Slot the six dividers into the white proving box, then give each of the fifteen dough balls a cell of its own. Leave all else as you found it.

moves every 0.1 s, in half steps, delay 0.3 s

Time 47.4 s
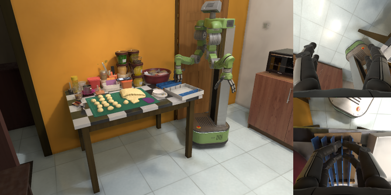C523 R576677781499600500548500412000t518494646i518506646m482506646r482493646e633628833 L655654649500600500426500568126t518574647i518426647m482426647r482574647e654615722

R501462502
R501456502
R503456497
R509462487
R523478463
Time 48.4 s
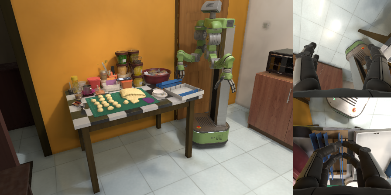C523 R582664771499600500548501412000t518494646i518506646m482506646r482493646e632622828 L655654649500600500426500568126t518574647i518426647m482426647r482574647e654615722

R552502412497496499500
R549502416
R544502424498498501500
R538500434
R528500452497498499500
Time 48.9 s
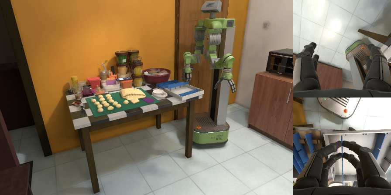C523 R595665748499600501550501414000t518494646i518506646m482506646r482493646e631622815 L655654649500600500426500568126t518574647i518426647m482426647r482574647e654615723

R519500469
R509498487
hold
hold
hold
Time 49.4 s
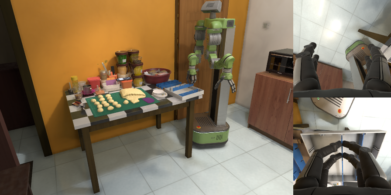C523 R603666733499600500551501414000t518494646i518506646m482506646r482493646e631620804 L655654649500600500426500568126t518574647i518426647m482426647r482574647e654615723

R501500502
hold
R503498501
R505498502501498497500
R503500503502498495500
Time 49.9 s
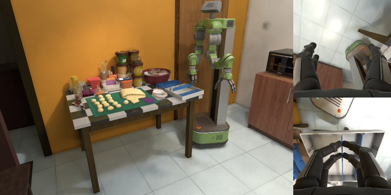C523 R603666733499600500552500414000t518494646i518506646m482506646r482493646e631620804 L655654649500600500426500568126t518574647i518426647m482426647r482574647e654615723

R501502502502500495500
R500504500
R501506502
R501508502
R501508502500500500500
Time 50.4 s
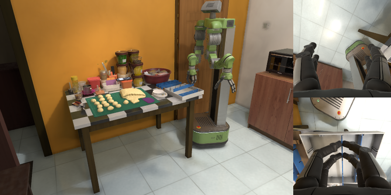C523 R603666733502600501552500415000t518494646i518506646m482506646r482493646e630619803 L655654649500600500426500568126t518574647i518426647m482426647r482574647e654615723

R498504501
R496504500
R496506500
R498506501
R500506500499500503500
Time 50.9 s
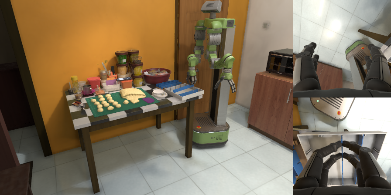C523 R603668733503600502552500415000t518494646i518506646m482506646r482493646e630620803 L655654649500600500426500568126t518574647i518426647m482426647r482574647e654615723

R501508502497500503500
R502510504497500503500
R502510504
R502510504499500503500
R503510501
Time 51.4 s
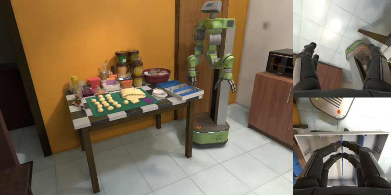C523 R603671733501600500552500415000t519494646i518506646m482506646r482493646e630621803 L655654649500600500426500568126t518574647i518426647m482426647r482574647e654615723

R503510501
R503510501498500501500
R502510504
R502510504
R501508502
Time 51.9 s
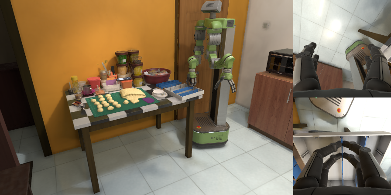C523 R603674733499600500552500415000t519494646i518506646m482506646r482493646e631623804 L655654649500600500426500568126t518574647i518426647m482426647r482574647e654615723

R501508502
R501510502
R501510502
R501508502
R501506502
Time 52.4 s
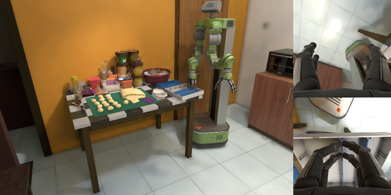C523 R603677733499600499552500415000t519494646i518506646m482506646r482493646e632624805 L655654649500600500426500568126t518574647i518426647m482426647r482574647e654615723

hold
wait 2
Rt500509495i500486493m500486493r500514493
R501502502t499500500i500499500m500499500r500501500
R502500504t500499500i500501500m500501500r500499500
R502500504t500499500i500502500m500502500r500499500
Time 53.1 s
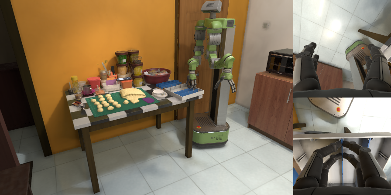C523 R603678733499600499552500415000t518493646i518507646m482506646r482493646e632625805 L655654649500600500426500568126t518574647i518426647m482426647r482574647e654615723

R501500502t500498500i500502500m500502500r500499500
R501496502t500498500i500502500m500502500r500498500
R501490502t500491500i500509500m500510500r500490500
R501484502t500491500i500509500
R501476502
R501470502
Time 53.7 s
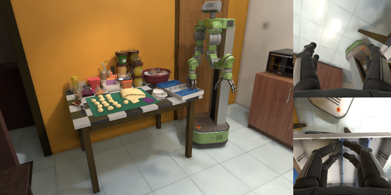C523 R603677733499600499552500415004t518490646i518510646m482510646r482490646e632625805 L655654649500600500426500568126t518574647i518426647m482426647r482574647e654615723

R501470502
R503474501
hold
R501494502
hold
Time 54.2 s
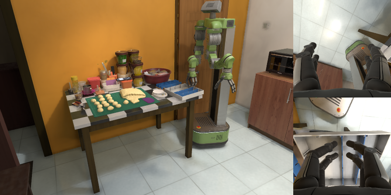C523 R603671733499600499552500415021t518481646i518518646m482519646r482481646e631623804 L655654649500600500426500568126t518574647i518426647m482426647r482574647e654615723

hold
R491500524t500502500i500498500m500498500r500502500
R478500548501500502500t500504500i500496500m500495500r500504500
R469498563501502502500
R466498569t500504500i500496500m500495500r500504500
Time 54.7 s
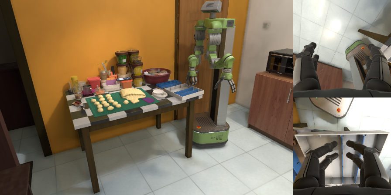C523 R603670733499600499552500415021t518481646i518518646m482519646r482481646e631622804 L655654649500600500426500568126t518574647i518426647m482426647r482574647e654615723

R465500571502502499500t500504500i500496500m500495500r500504500
R467500571502502499500i500496500r500504500
R467500571i500497499m500496499r500504499
R465500571t500508497i500488495m500487495r500513495
R464498570501502502500t500501500i500498499m500497499r500502499
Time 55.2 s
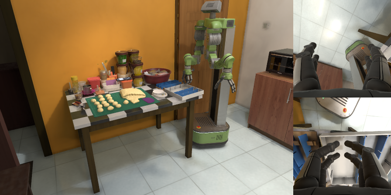C523 R594670751499600500551500414010t518487646i518513646m482512647r482487646e631625815 L655654649500600500426500568126t518574647i518426647m482426647r482574647e654615723

R467498571t500507497i500490496m500490495r500510496
R467500571502502499500t500497502i500504503m500505502r500497502
R466500569502502499500t500502499i500498500m500496499r500504499
R466500569i500498500
R468500568501502502500t500498501i500503501m500503501r500497501
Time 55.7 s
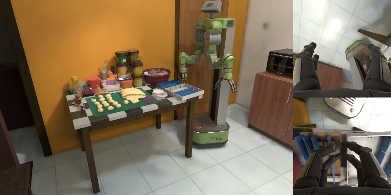C523 R584669769499600499550500413000t518492645i518506644m482506644r482493644e632627826 L655654649500600500426500568126t518574647i518426647m482426647r482574647e654615722

R473498556i500504502
R480498542
R490500522502502499500
R497500508
hold
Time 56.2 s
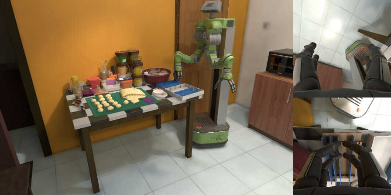C523 R576669786499600499548500412003t518490646i518509646m482509646r482490646e634627834 L655654649500600500426500568126t518574647i518426647m482426647r482574647e654615722

hold
R500504500
R500512500
R500514500
R500514500
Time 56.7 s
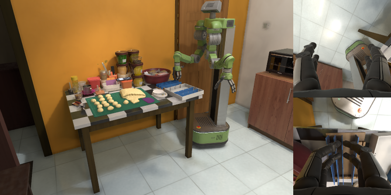C523 R575670787499600500548500412005t518490646i518510647m482510646r482490646e633627834 L655654649500600500426500568126t518574647i518426647m482426647r482574647e655615722

R497512499
R497514499
R498514501
R499514503
R501510502
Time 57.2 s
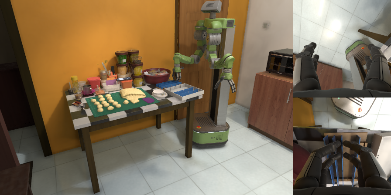C523 R574674787499600500548501412005t518490646i518510647m482510646r482490646e633628834 L655654649500600500426500568126t518574647i518426647m482426647r482574647e654615722

R500506500
hold
Rr500500501
hold
Rr500499501
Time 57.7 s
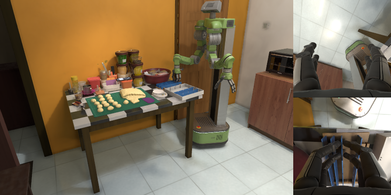C523 R573676786499600500548501412005t518490646i518510647m482510646r482490646e633630834 L655654649500600500426500568126t518574647i518426647m482426647r482574647e654615722

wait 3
R502500504
hold
Rr500498500
hold
hold
Rt500505500i500495500m500496500r500504500
hold
Rt500505500i500495500m500496500
Rt500502499i500497498m500499499r500501499
Rt500509495i500487493m500488494r500512494
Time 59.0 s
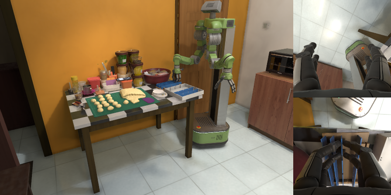C523 R573677787499600500548501412001t518491647i518509647m482509646r482491646e633630834 L655654649500600500426500568126t518574647i518426647m482426647r482574647e654615722

Rt500516491i500476487m500478488r500522488
Rt500520488i500471482m500472483r500528483
Rt500519489m500473484r500526484
Ri500472483
Rr500526485
hold
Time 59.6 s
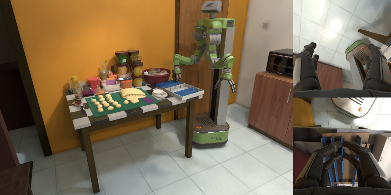C523 R573677787499600500548501412000t518494646i518507646m482507645r482494646e633630834 L655654649500600500426500568126t518574647i518426647m482426647r482574647e654615722

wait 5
R501492502
R501480502
R503468501
R503458501
R504456498
R506458493
R515468475
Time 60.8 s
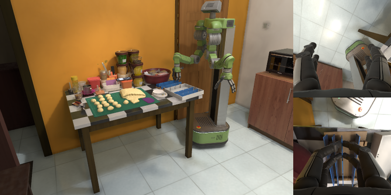C523 R574672787499600500548500412000t518494646i518507646m482507645r482494645e633628834 L655654649500600500426500568126t518574647i518426647m482426647r482574647e654615722

R529486449500498500500
R542500428500496500500
R547504416
R550502413498498501500
R549502411498496501500
